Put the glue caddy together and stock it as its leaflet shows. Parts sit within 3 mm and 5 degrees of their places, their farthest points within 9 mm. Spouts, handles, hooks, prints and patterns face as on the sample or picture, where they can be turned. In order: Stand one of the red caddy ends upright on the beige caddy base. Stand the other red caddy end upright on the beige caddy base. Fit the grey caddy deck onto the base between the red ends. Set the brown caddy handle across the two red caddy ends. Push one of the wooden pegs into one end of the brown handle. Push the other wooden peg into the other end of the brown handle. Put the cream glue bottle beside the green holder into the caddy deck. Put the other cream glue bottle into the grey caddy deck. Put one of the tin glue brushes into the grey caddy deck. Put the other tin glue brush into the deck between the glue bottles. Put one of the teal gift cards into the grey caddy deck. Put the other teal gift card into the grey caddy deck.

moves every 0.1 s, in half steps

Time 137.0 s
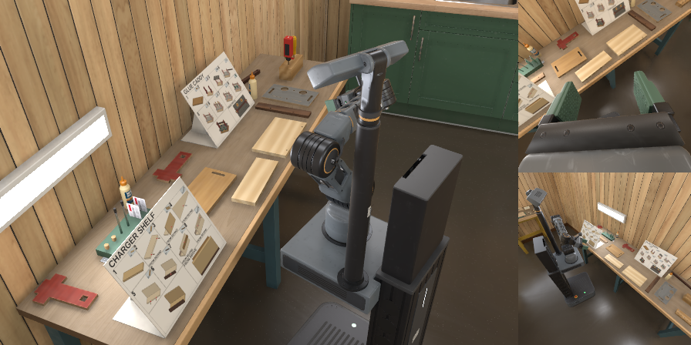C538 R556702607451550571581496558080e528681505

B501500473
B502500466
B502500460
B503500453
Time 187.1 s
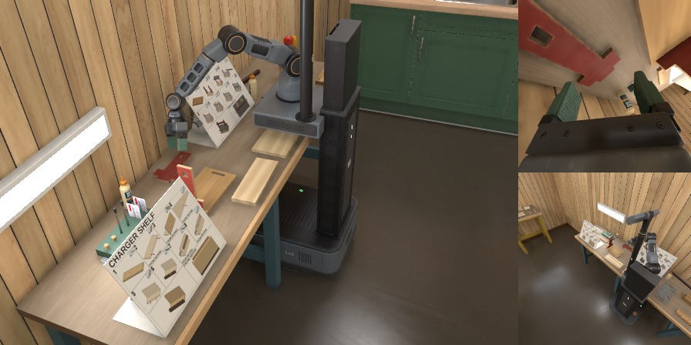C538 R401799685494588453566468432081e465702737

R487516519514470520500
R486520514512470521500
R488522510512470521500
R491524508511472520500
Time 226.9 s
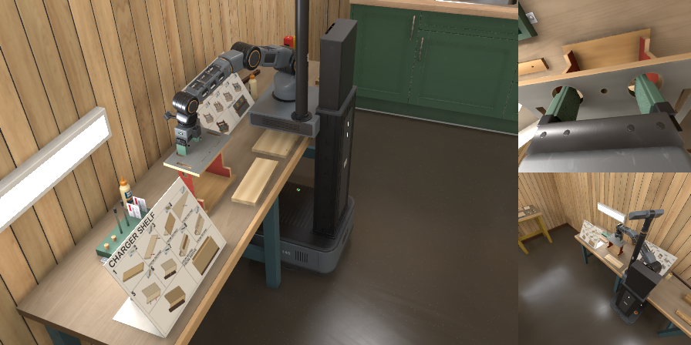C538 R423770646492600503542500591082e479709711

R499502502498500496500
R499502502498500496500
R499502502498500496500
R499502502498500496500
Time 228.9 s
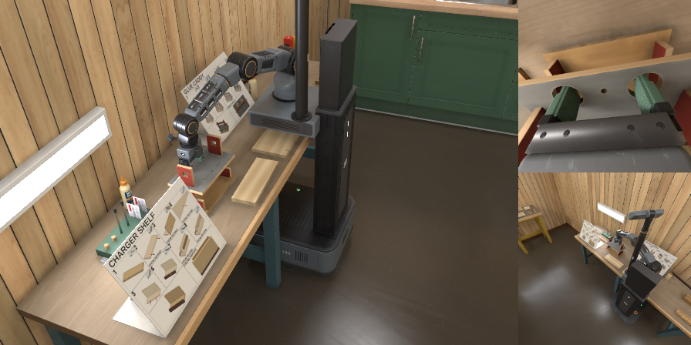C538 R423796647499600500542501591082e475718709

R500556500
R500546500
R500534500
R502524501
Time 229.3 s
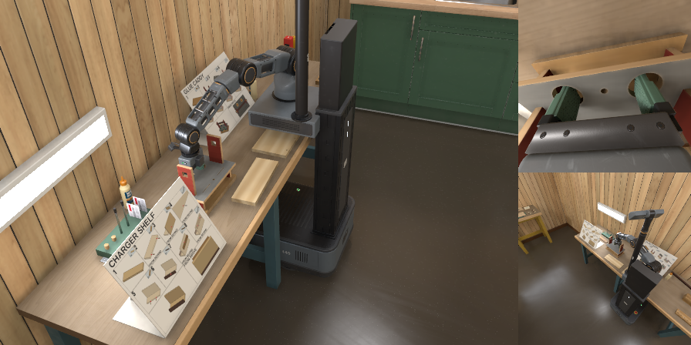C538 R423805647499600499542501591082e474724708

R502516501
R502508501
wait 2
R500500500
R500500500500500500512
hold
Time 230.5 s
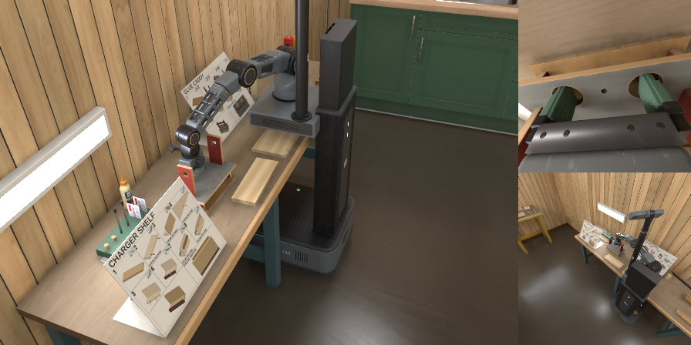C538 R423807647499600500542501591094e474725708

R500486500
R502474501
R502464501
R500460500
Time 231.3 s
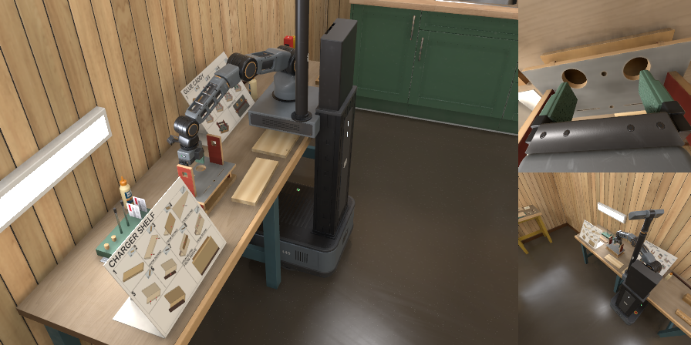C538 R424797647499600500542501591094e475719709

hold
E499500
E488500
E466500
E436500
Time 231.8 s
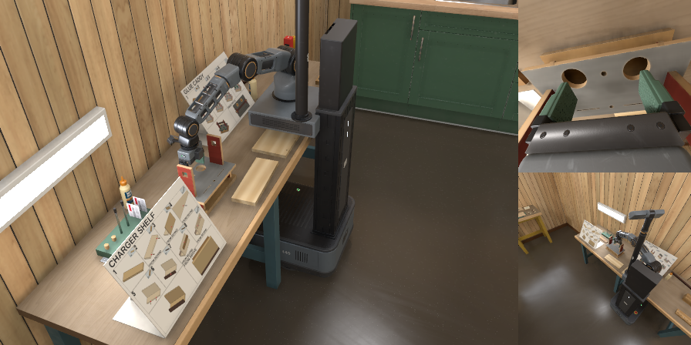C538 R424797647499600500542501591094e475719709

E406500
E378499
E356499
E340499
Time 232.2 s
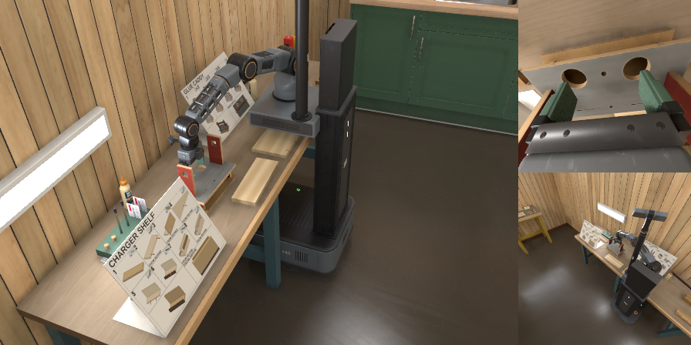C538 R424797647499600500542501591094e475719709

E331499
E330500
E336500
E350500
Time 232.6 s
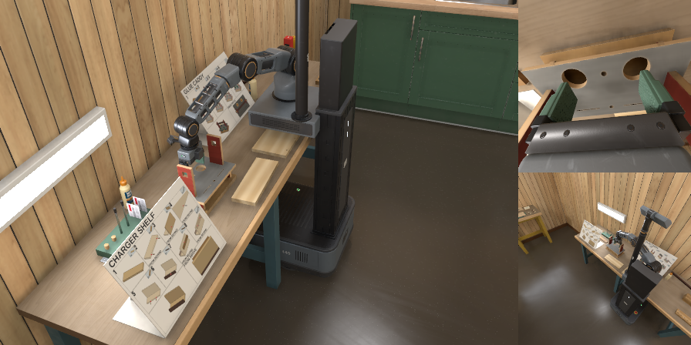C538 R424797647499600500542501591094e475719709

E371499
E397499
E428500
E459500
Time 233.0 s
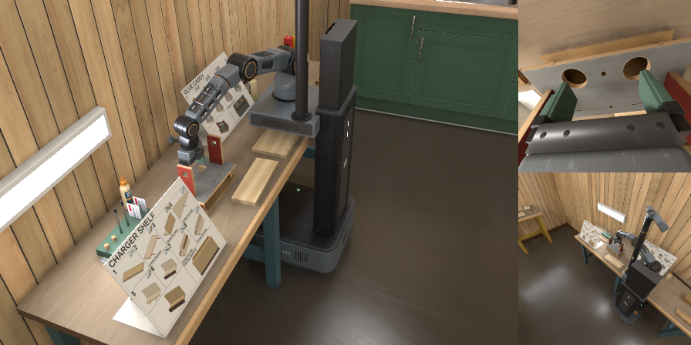C538 R424797647499600500542501591094e475719709

hold
hold
hold
hold
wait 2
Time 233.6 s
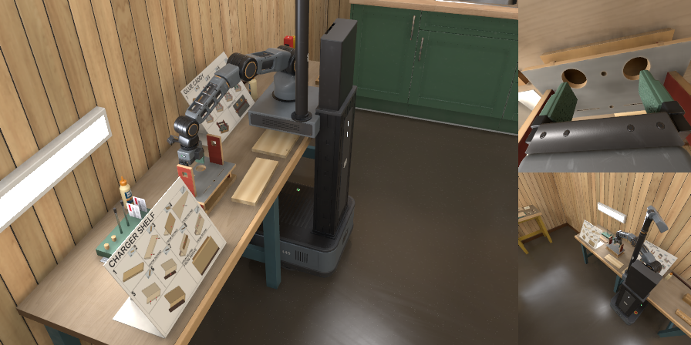C538 R424797647499600500542501591094e475719709

R492488514500502500460
R483474530502504501460
R476456551502506501460
R476448566504508500500
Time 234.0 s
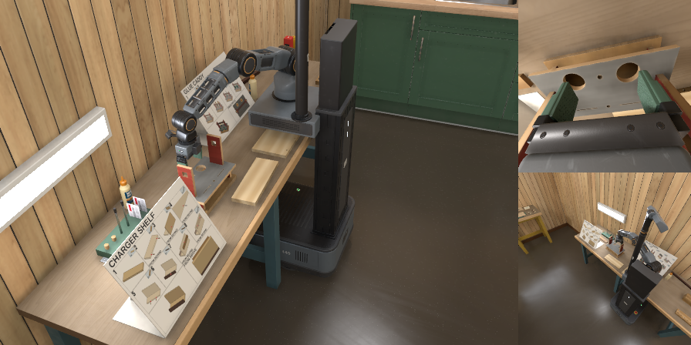C538 R420792652499600500544500590086e474714712

R480438576504512500460
R485436581504514500463
R492434584504514500500
R497436586504514500500
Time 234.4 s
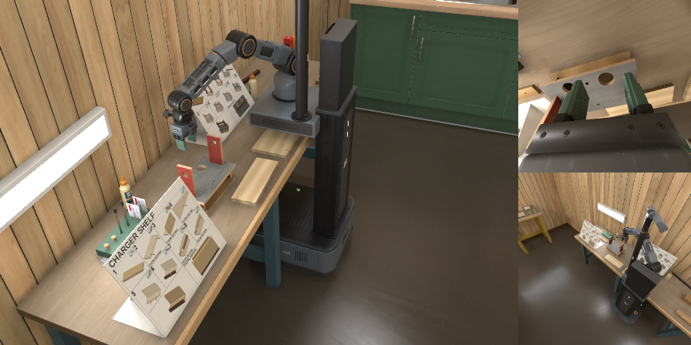C538 R417780666499600503551498586055e475699722

R502436586504514502500
R506438586502514501500
R511440585502516501500
R514444589500516500500
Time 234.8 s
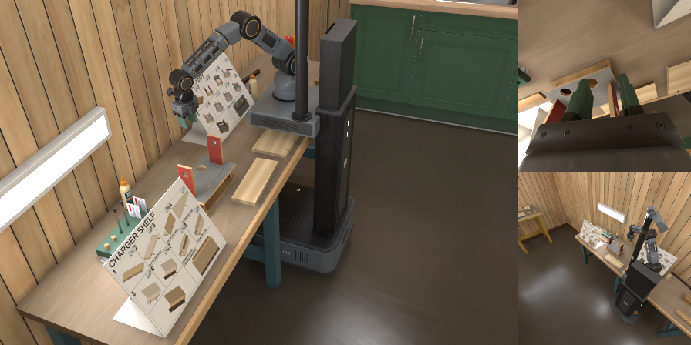C538 R418766687498600504561498579040e481684734

R513448591502514501500
R511450594505512504500
R511456596507510505500
R509462600506508507500
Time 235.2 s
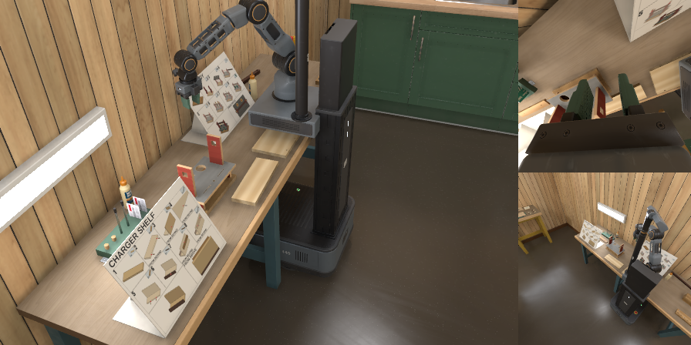C538 R420755706496600506568498573040e489674746

R506468601506508507500
R506470601506508507500
R508474602504510506500
R512480603502510505500
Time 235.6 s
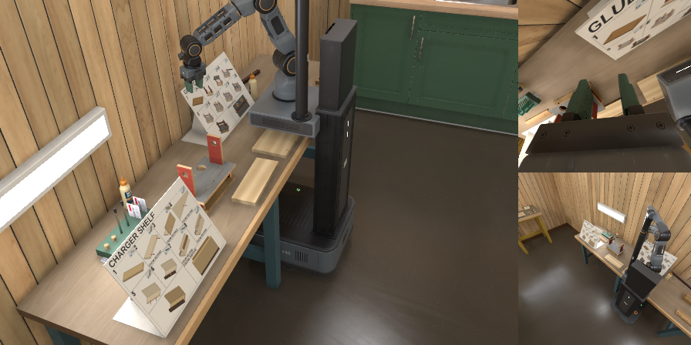C538 R422749728492599510573499569040e498668756

R514484604503512503500
R514486602501514503500
R517488601499514502500
R521492603499516502500
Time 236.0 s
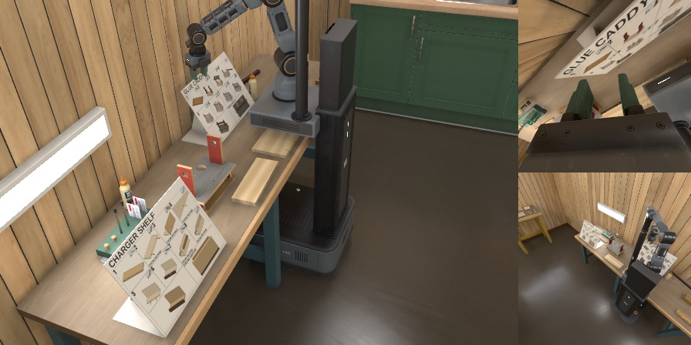C538 R425746750490599510579501562040e506665763

R521494603499518502500
R519496602497518503500
R520498600497520503500
R521502596497520503500
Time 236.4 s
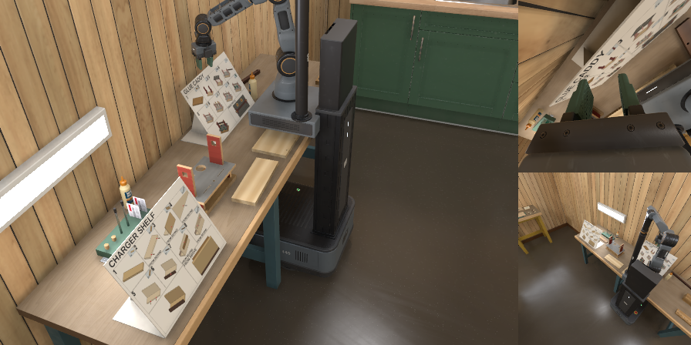C538 R429745771490599509586504550040e513664767

R517502586497518503500
R514502574498514504500
R509502554498510504500
R507502538499508502500
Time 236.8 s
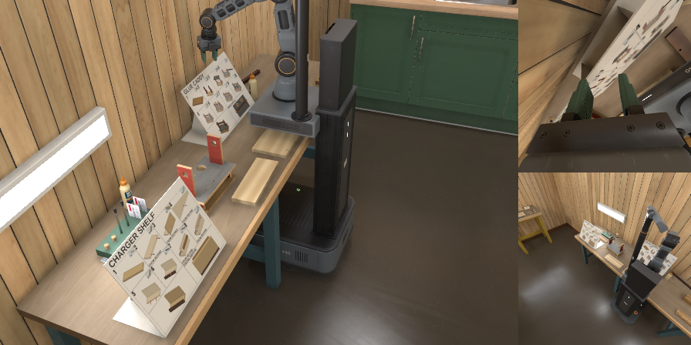C538 R432746787488599508591507541040e515664768

R503502519
hold
R500500500
hold
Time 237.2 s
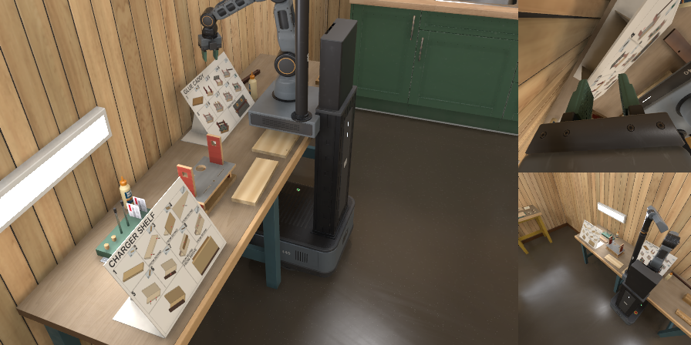C538 R433746790489599508592507539040e515664769

R500500504500502500500
R503502519499506502500
R509504539499508502500
R516506564497514503500
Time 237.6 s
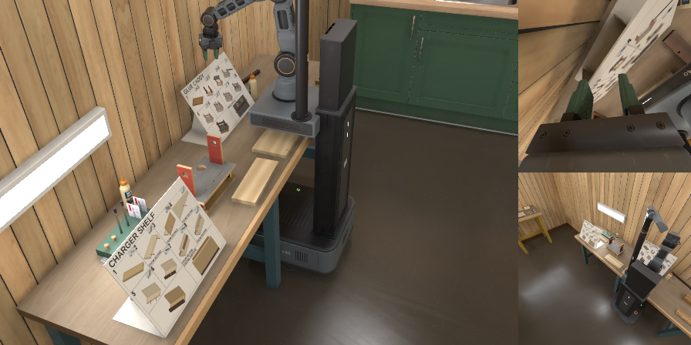C538 R434746794488599508593508536040e515664769

R521510583497518503500
R525514594497522503500
R528518597497524503500
R531522599497524503500
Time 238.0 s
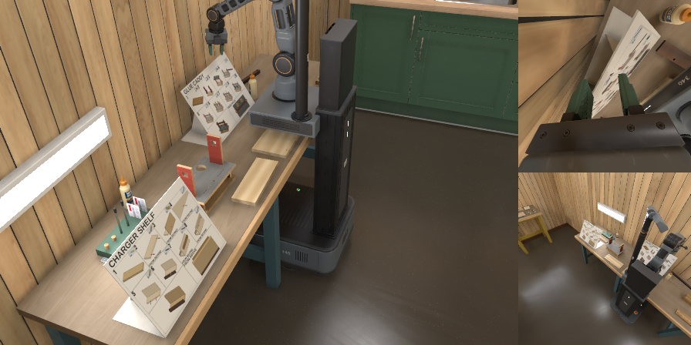C538 R439749813487599507597511521040e513664772

R532524597497522503500
R535528596499522502500
R537532595500520500500
R541536592501518498500
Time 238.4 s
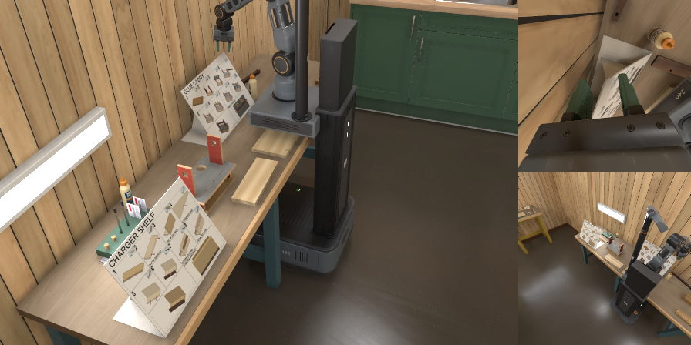C538 R446755833487599507599513506040e509666780

R544538589500518496500
R545540587500518496500
R546544585501518494500
R546546585501516494500
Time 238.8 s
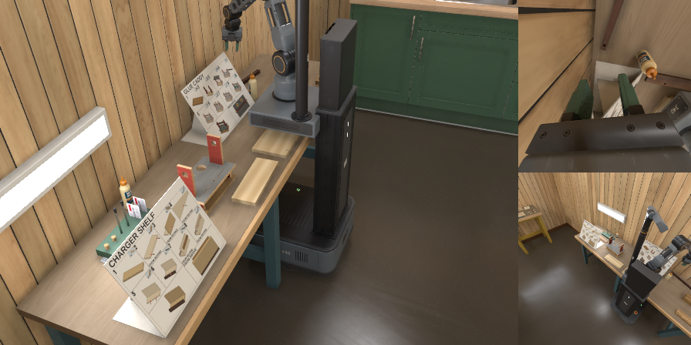C538 R456763852491599508599510493040e505669791

R546548585500516496500
R544550585499518497500
R542550584500518496500
R543552582500516496500
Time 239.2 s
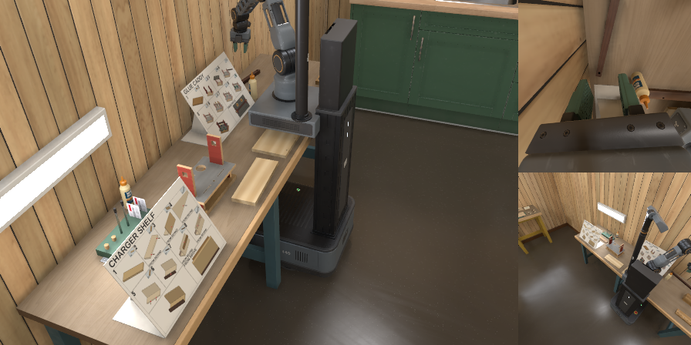C538 R465774869495600507598507480040e502676805

R544554580499516497500
R544558580499518497500
R542560579499518497500
R539564576499518497500
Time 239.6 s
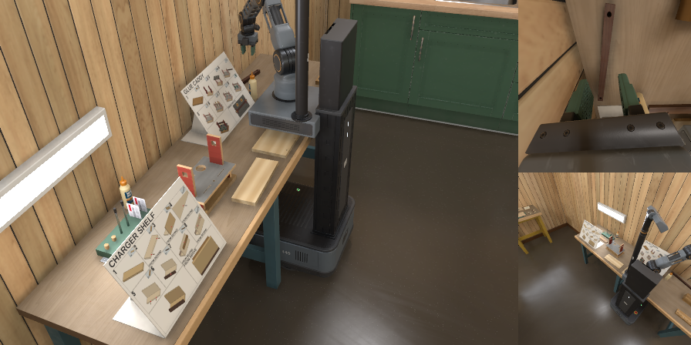C538 R474786886497600506595504468040e502687819

R539566571499520497500
R538570569498522499500
R534572563498522499500
R527572549496520498500
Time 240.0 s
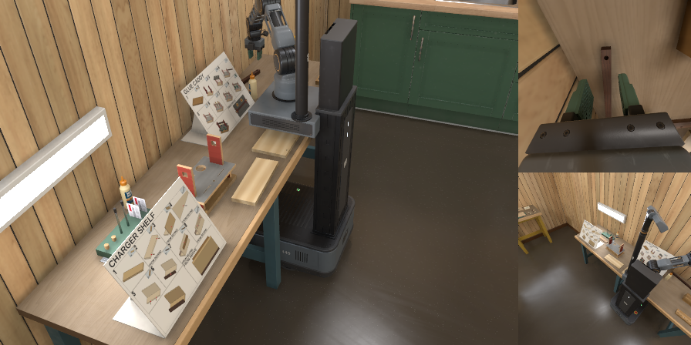C538 R482800901499600504589503454040e504702832

R516564533496520498500
R507552518496516500500
R503536508496512500500
R500520500
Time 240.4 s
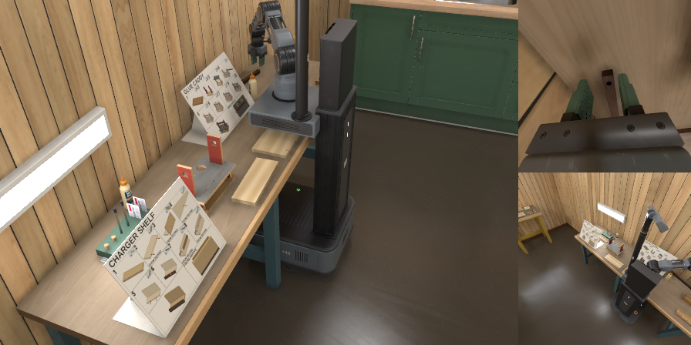C538 R485811905500600501583501444040e504713838

hold
hold
hold
R500514496
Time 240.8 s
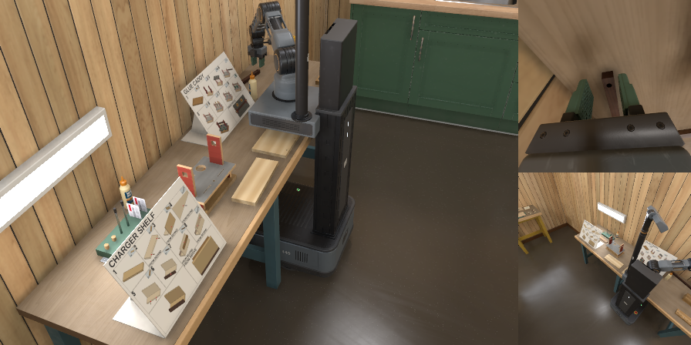C538 R485812905500600501582501443040e504714838

R500528489
R500538489
R498538495
R499534497
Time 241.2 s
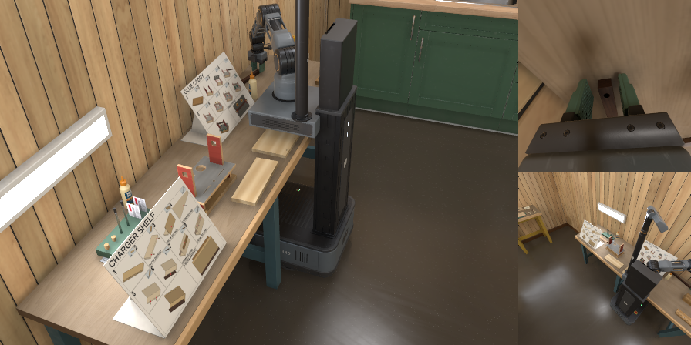C538 R485820903500600500582500443040e503717839

R500524500
R501512498
R500504500
hold
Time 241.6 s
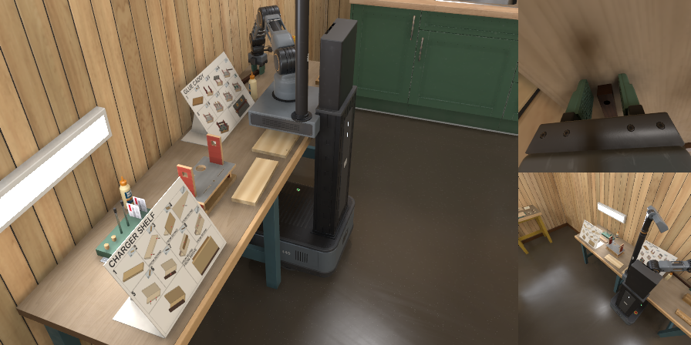C538 R485823903500600501582501443040e503719839

R500500500502500501460
hold
hold
hold
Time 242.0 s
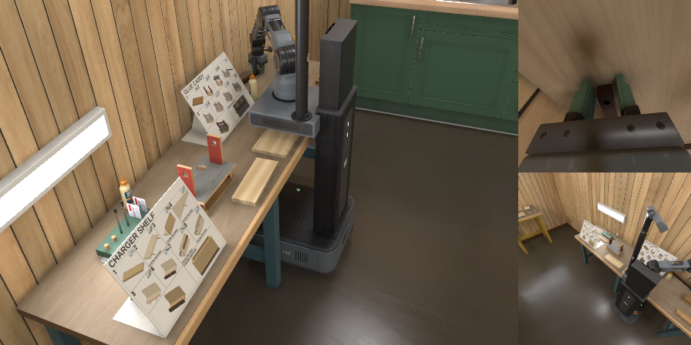C538 R485823903499600501582501443030e503719839

hold
hold
hold
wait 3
R500480500
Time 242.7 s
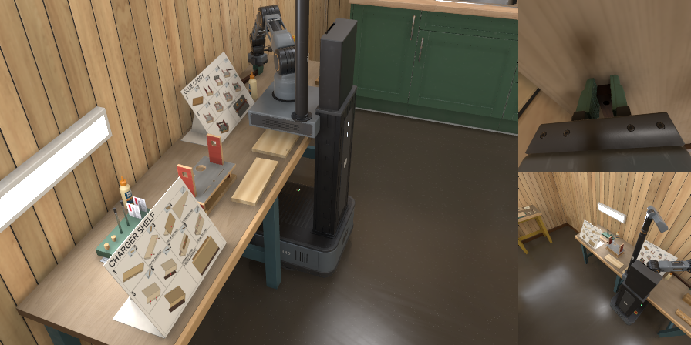C538 R485823903499600501582501443020e503719839

R500460500
R500444500
R499438497
R492422492499496502500
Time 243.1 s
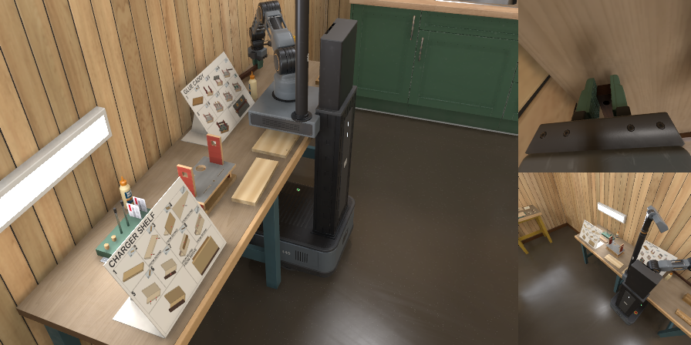C538 R485812903500600502582502443020e504712837

R484412482500496504500
R473408473502496505500
R464412463501496507500
R459416454499496506500
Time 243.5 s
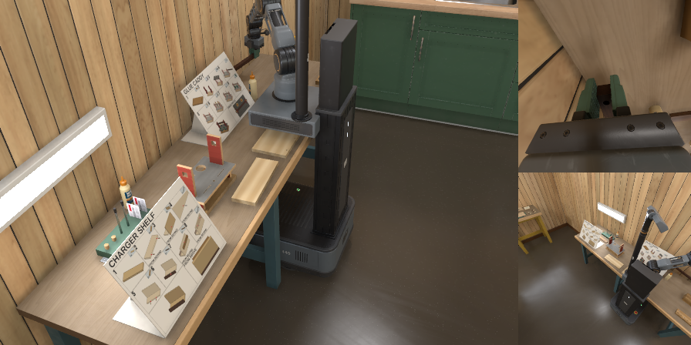C538 R480794898496600503584505446020e504697829

R458418447499496506500
R455422443499496506500
R452424440499498506500
R453428438497498507500
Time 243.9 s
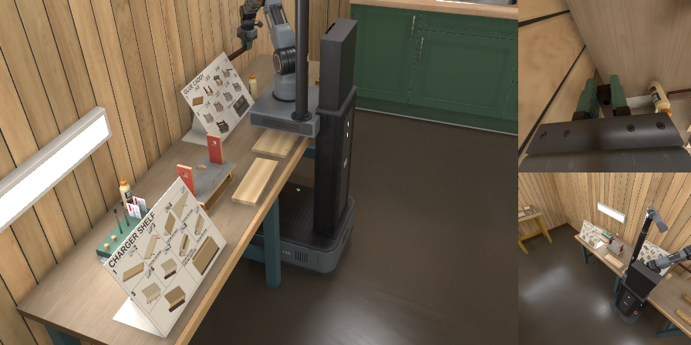C538 R470777886491600504585509448020e503684817

R454430436497500507500
R457430433495500507500
R459432428495500507500
R465436424493500506500
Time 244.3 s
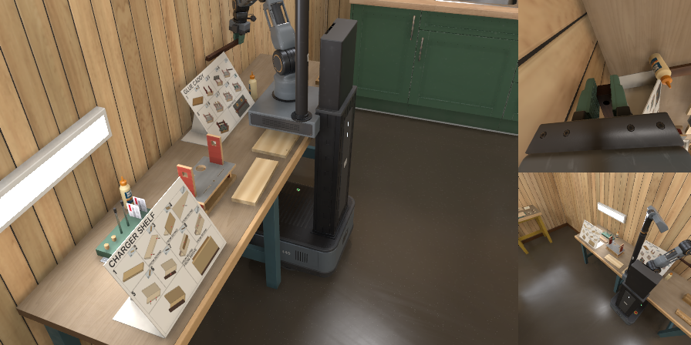C538 R461762872487599502585512448020e504675804

R470440419
R475448413495500502500
R478456405494500499500
R484468401495498496500
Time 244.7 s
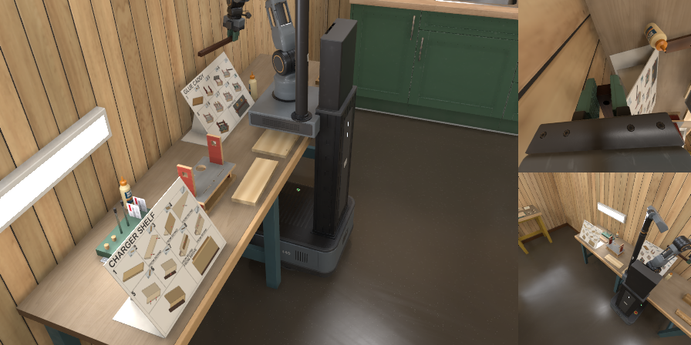C538 R455751854485599499584512448020e507668790

R487478399496496494500
R493488396499496493500
R495496395501498494500
R498502394501498492500
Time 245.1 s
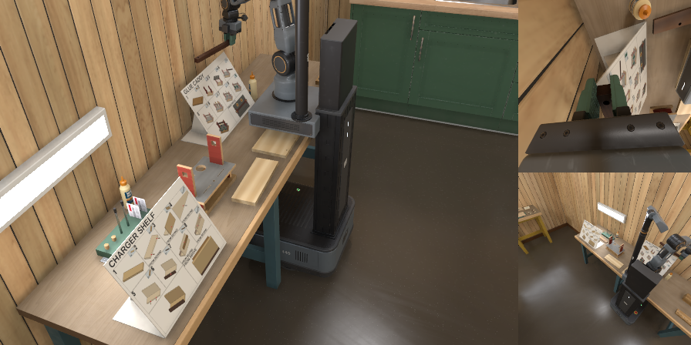C538 R453748832490599498586508450020e513664777

R500508395500496491500
R501514398502496490500
R501518398502498490500
R501520398504500491500
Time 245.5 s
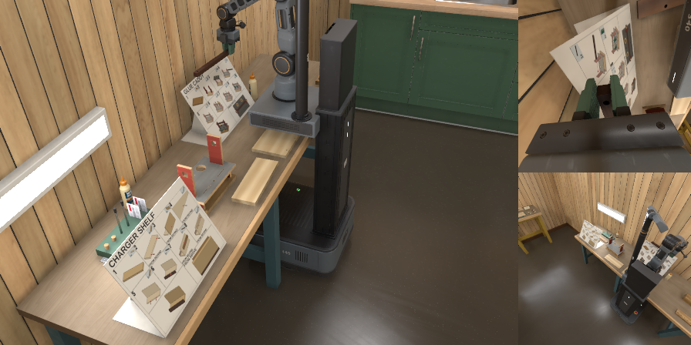C538 R453750810497600501587503451020e520663769

R500524400506502492500
R502528400506504492500
R501530402506504492500
R498532403508506492500
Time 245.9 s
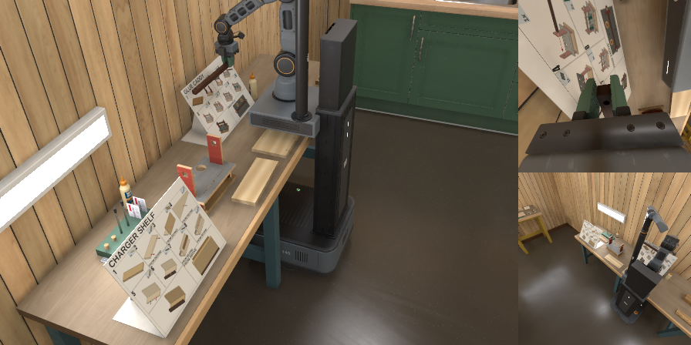C538 R454756788503600506586500449020e523663767

R498534403509508493500
R498534403509508493500
R499532408509508493500
R498530419511508496500
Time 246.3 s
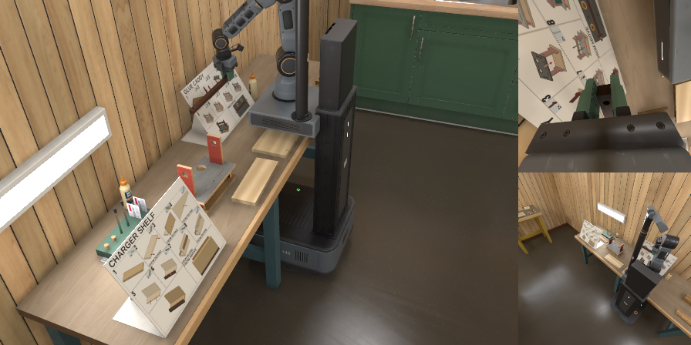C538 R454763768508599513583500445020e518663766

R499526432509508500500
R499520447504506500500
R498514464503504499500
R499508482
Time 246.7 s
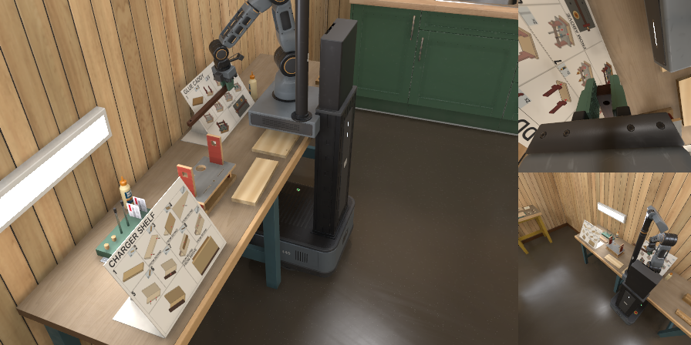C538 R454767756510598518581502441020e512664764

hold
hold
hold
B499500500
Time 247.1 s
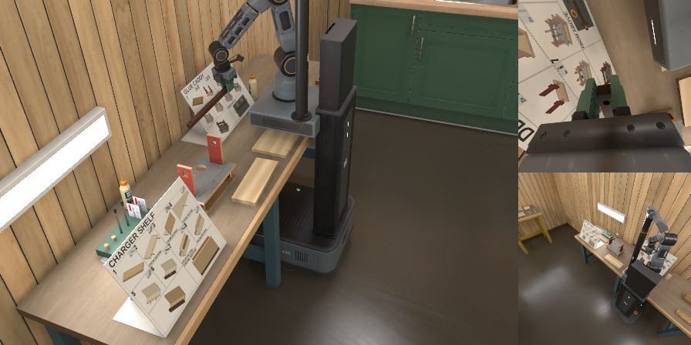C538 R454768755510598518581502441020e512664764

R498498499 B493500500
B481500500
B467500500
B454500500
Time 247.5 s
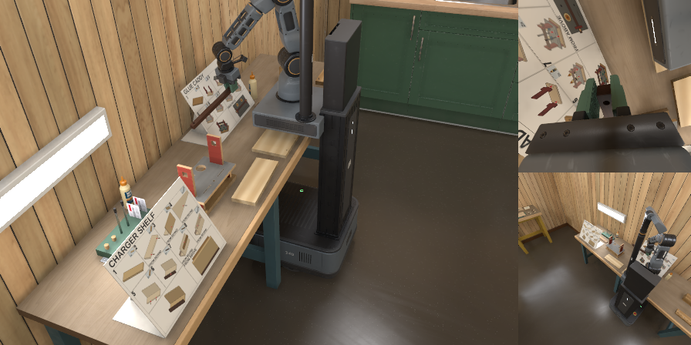C538 R460767753510598518581502441020e518664761

B445500500
B439500500
B436500500
B437500500
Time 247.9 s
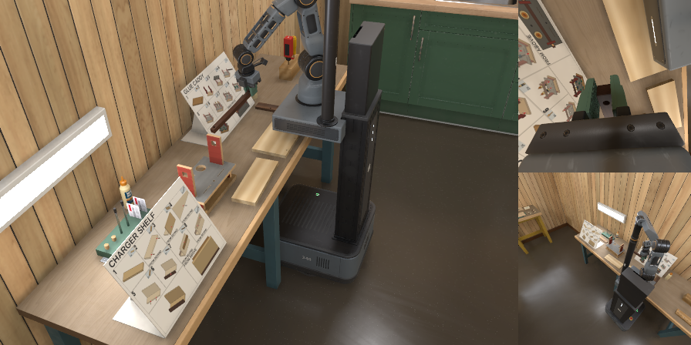C538 R483767743510598518581502441020e541664751

B440500500
B448500500
B458500500
B471500500
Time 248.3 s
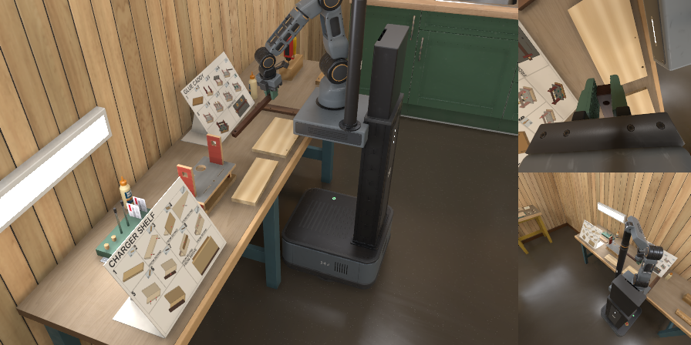C538 R504767734510598518581503441020e561664742

B484500500
hold
hold
hold
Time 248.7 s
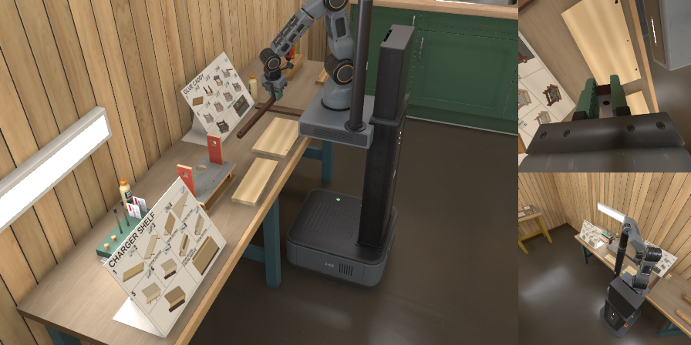C538 R507767732510598518581502441020e565664740

hold
hold
hold
E502500
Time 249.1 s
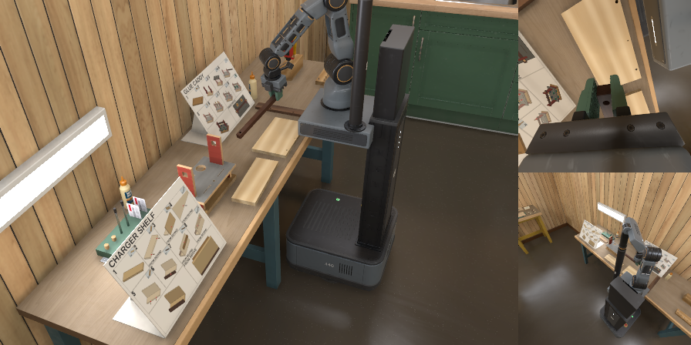C538 R507767732510598518581502441020e565664740

E517499
E543499
E576498
E608497
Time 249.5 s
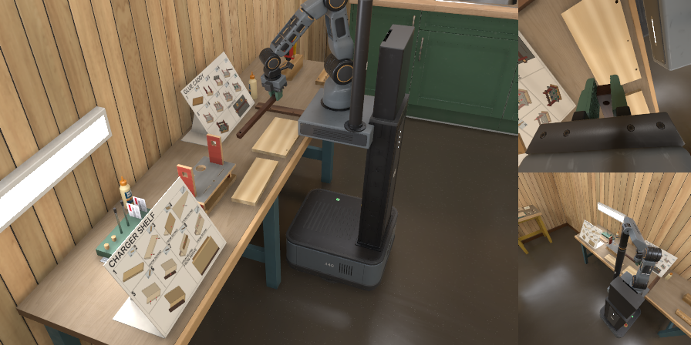C538 R507767732510598518581502441020e565664740

E634496
E651495
E658495
E653495
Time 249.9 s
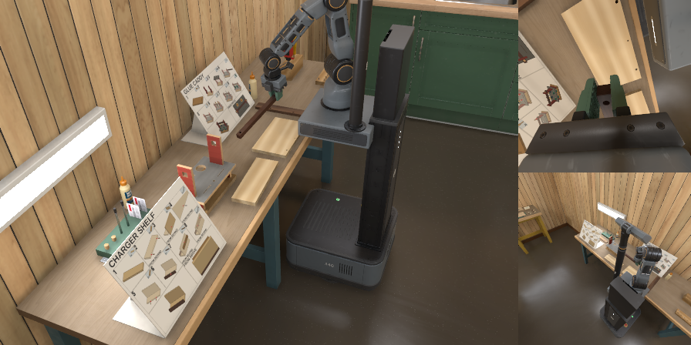C538 R507767732510598518581502441020e565664740

E637495
E612496
E579497
hold
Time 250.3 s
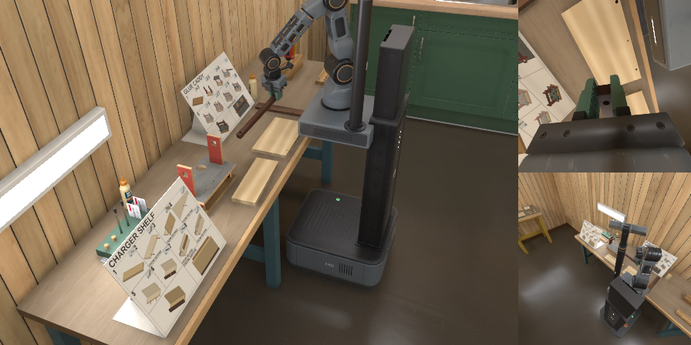C538 R507767732510598518581502441020e565664740

hold
hold
hold
hold
hold
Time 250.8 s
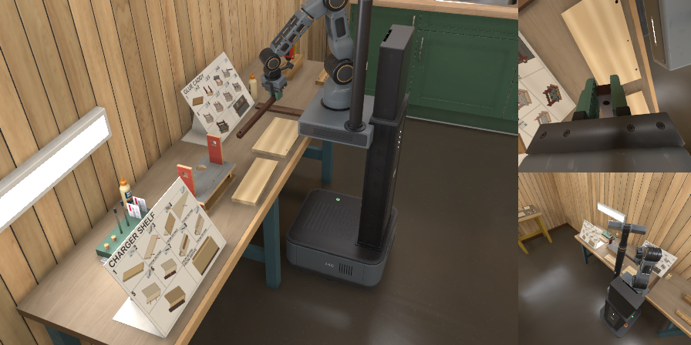C538 R507767732510598518581502441020e565664740

hold
R484500501500502500500
R465500500502504500500
R445500501502506500500
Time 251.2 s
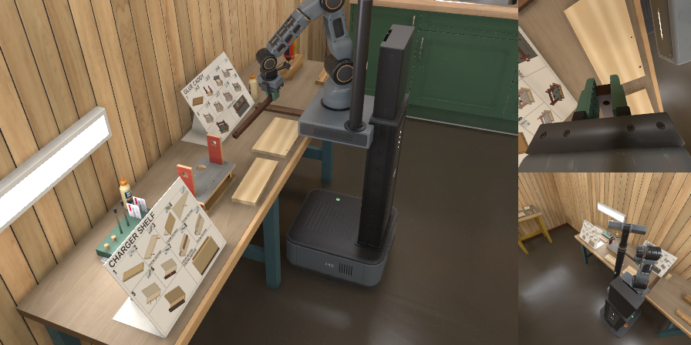C538 R502767732511598519579503439020e562665740

R433498499502506500500
R435498491500502500500
R444500485498498502500
R462500482495494503500
